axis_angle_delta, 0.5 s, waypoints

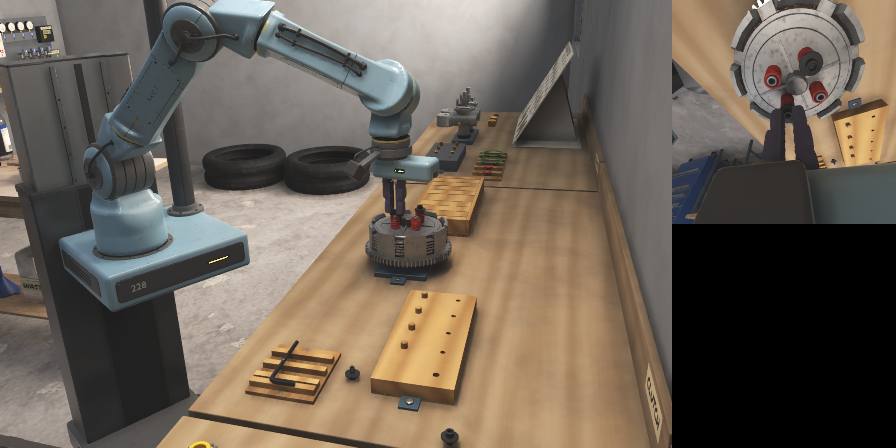R 587 265 113, 0 1 -100, 94 33 1, 9. Base. Camera 1305 -438 460, -73 59 -35, 64 77 -5

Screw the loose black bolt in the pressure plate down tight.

position: 0.1 0.5 -0.1; rotation: -0.01 0.01 -1.00 61.8; gripper: 0.0
base: 0.0 0.0 0.0
